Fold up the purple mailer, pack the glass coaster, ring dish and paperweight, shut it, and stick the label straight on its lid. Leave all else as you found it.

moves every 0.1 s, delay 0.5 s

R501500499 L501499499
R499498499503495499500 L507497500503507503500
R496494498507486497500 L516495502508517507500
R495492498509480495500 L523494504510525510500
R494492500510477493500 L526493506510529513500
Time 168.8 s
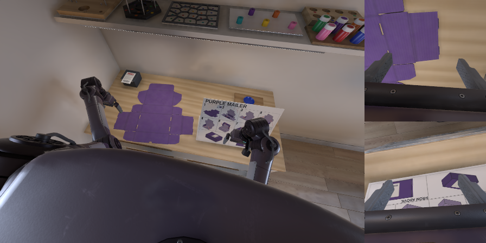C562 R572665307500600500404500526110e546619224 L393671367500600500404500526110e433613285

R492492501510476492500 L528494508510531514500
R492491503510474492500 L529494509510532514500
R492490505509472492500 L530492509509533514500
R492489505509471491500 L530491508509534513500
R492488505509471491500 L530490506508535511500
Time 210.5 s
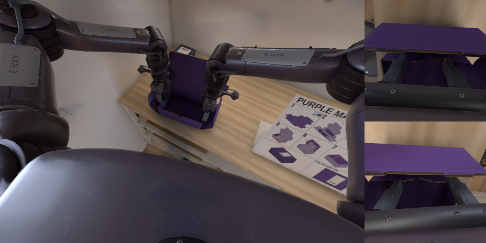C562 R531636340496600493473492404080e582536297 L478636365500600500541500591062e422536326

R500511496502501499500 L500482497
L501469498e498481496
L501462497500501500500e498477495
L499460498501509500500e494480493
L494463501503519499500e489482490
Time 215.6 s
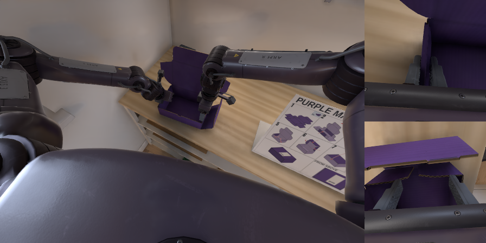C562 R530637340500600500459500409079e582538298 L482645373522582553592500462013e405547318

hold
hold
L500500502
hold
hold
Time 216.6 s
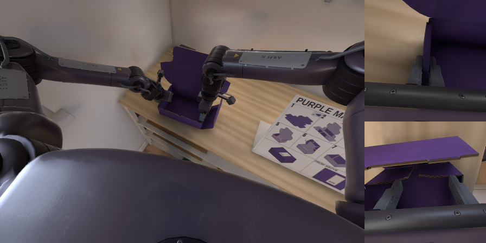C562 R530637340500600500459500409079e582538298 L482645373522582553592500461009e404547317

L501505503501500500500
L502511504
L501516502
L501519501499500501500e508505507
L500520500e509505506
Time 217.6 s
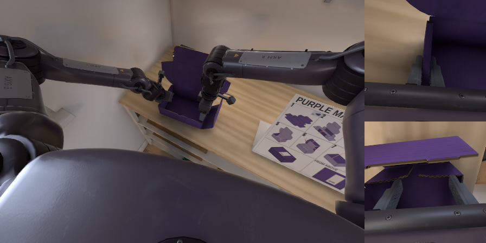C562 R530636341500600500459500409079e582538299 L483647375523582553592500461010e406548320

R499473500e503480496 L501507501
R499461499502498500500
R501458497502491499500e502471493
R506461497502481498482e502463489
R519473494503471497500e510467485
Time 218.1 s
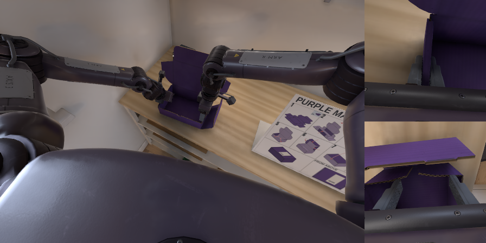C562 R530636340500600500458500409080e582538298 L482648375522583551592500461009e407548320

R532486492504464496500e521477481
R540495490504460494500e526483479
R541499490504457493500e525485478
R540502490504456492500e524487477
R538507490503457491500e521491479
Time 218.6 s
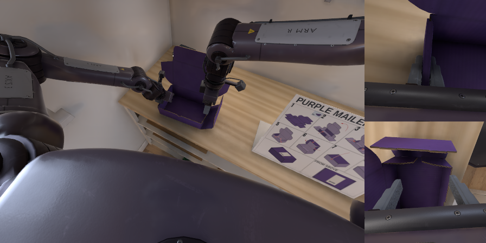C562 R531615339502600505479505402080e584523294 L482648374522583551592500461009e406547319

R527519492502459490500
R516531496502463490500e507513502
R508535498502471492500e507525508
R503532499501480494500e510530508
R501523500501490497500e509529506
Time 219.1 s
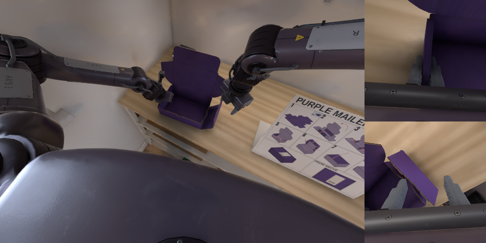C562 R552614333507598516556510418062e598512281 L482648374522583551592500461009e406547319

R501516499e507523503
R501508499e504513501
R500503500
hold
hold
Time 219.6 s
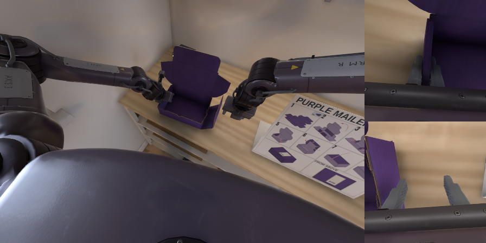C562 R559630331510597523592500460062e603520281 L482648374522583551592500461009e406547319

hold
hold
hold
R499499500
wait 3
R491501503
R482500506500501500500
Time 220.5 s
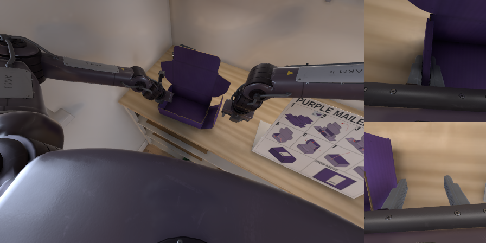C562 R559633331510597524592500460062e605526282 L482648374522583551592500461009e406547319

R478497508
R477494510
R477494510
R478495509
R478495509
R479494509
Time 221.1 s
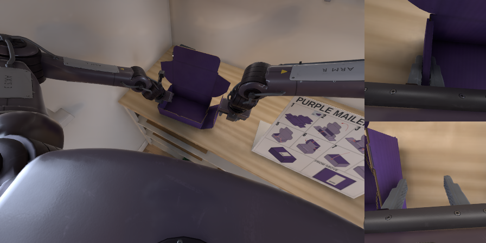C562 R555633332510597524592500460062e602527284 L482648374522583551592500461009e406547319

R481495509e481497509
R482497509
R482502508
R483508508 L501506501
R487513508502500499500
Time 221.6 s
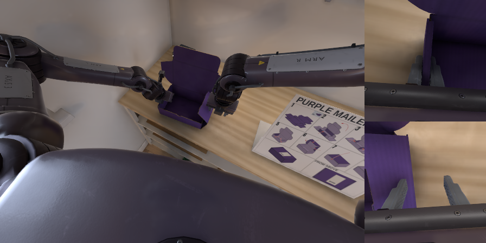C562 R542629338510597524591500460062e592526291 L482648374522583551592500461009e406547319

R492517509504500498500
R498521509507500497500
R503523510511500496500
R504523511514500494500
R504519512514500494460
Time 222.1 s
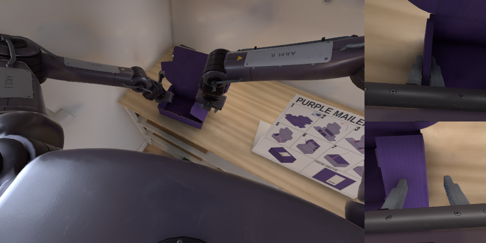C562 R532630342511597524591500459062e582528296 L482648374522583551592500461009e406547319

R505511509510500496460
R508505504506500498460
R509503501504500498500
R510503500503500498500
R510503500503500498460
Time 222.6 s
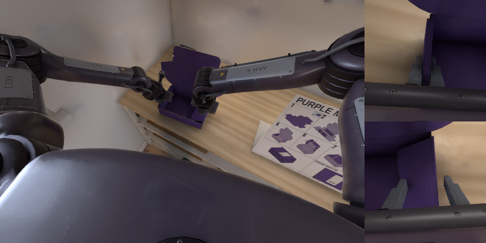C562 R531641348517590539591500459062e575535300 L482648374522583551592500461009e406547319

R511503501503500498471
R509502500 L500506501
hold
hold
hold
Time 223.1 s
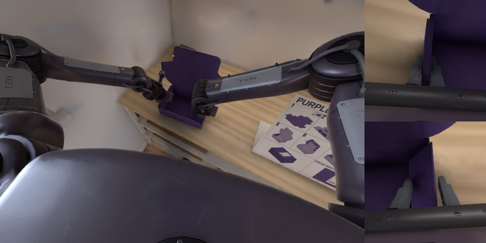C562 R534645351521584550592501460037e573538300 L483648374522583551592500461009e407547319

hold
hold
R502500501500501499496
hold
hold
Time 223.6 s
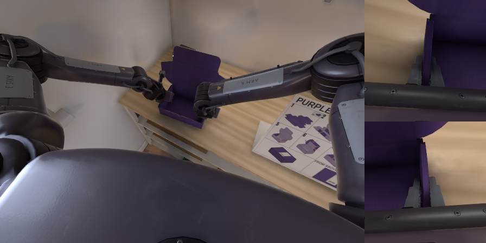C562 R536645351522582553592501460012e574538300 L482648374521583551592500461009e407548319

hold
hold
hold
hold
hold
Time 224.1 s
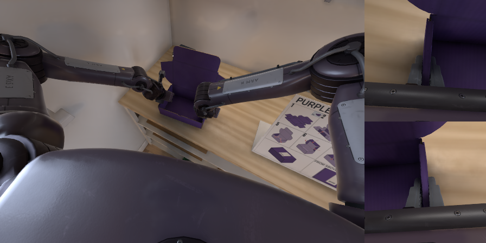C562 R536646351522582552592500460011e574538300 L482648374521583551592500462009e407547319

hold
hold
hold
hold
R501506501
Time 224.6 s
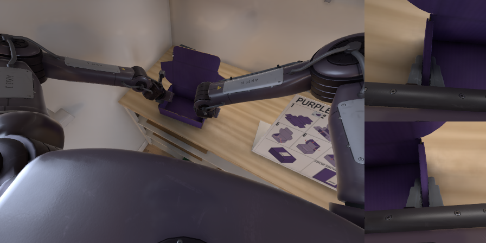C562 R536645351523582552592500460010e574538300 L482648374521583551592500462009e407548319

R501512502501500500500
R501516501e502517501
R501518501499500500500e504520500
R501519500e500516502
R501519501
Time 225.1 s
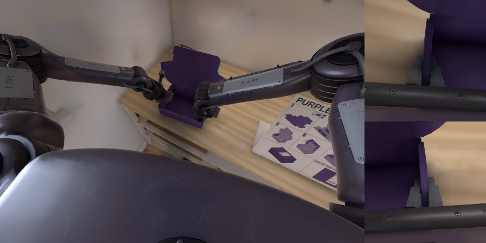C562 R536645351523582552592500460009e574538300 L482648374521583551592500462009e407548319

R501518501
hold
R502509502
R502503502
R502499502 L502502501
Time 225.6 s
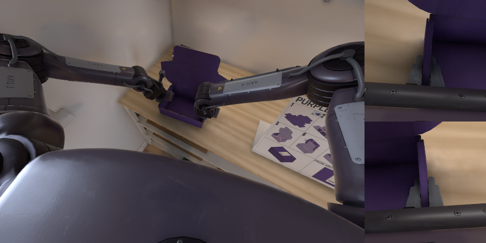C562 R537648352522583552592500461010e576542301 L482648375521583551592500462009e407548321

R502497502 L503498502
R505496503 L505496501
R509496502504498499500 L508496498503499499500
R516497503503496499500 L514497494502497499500
R521498504501495500500e522497492 L518498493501495500500
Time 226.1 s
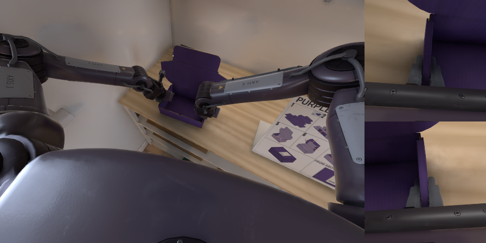C562 R537648351522584550592500461010e576541300 L482648375521583551592500462009e407548320

R525499506501494500500e531506490 L522499493501494500500
R526500507501494500500e535511486 L523499494500494500500
R524500507501494500500e532511485 L521500494500495500500
R521500506501495500500e525508486 L519500494500495500500
R515501504501496500500e516505492 L514501494500496500500
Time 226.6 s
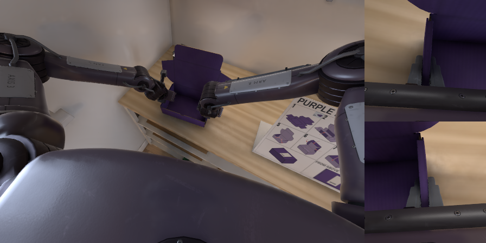C562 R541647352521582553593500464009e580539298 L486646374521582553593500464009e409548319

R510503503501497500500 L510503496
R505505501 L505505498501499500500
R502507501501500500519 L502507498501500499519
hold
L501506498501500500500
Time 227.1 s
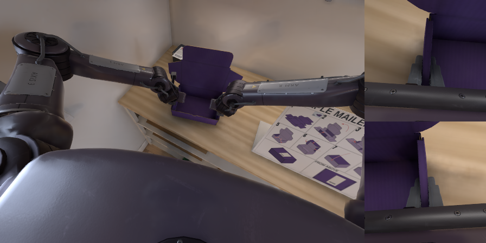C562 R553647356514582555597500475009e597542290 L496646371514582555597500475009e420550325

hold
hold
hold
R501505498502501498500 L500504497503500501500
R503506497500503492500 L498505498504498507500
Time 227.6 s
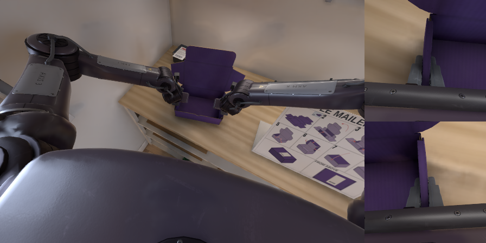C562 R556647357512583554597500478016e600542289 L499647371513582555598500478009e423552327

R504507497499504487500 L497506498505496513500
R502511498500503490500 L499510498505496509500
R501515498502502495500 L500515498504498503500
R501516498 L500515499
hold
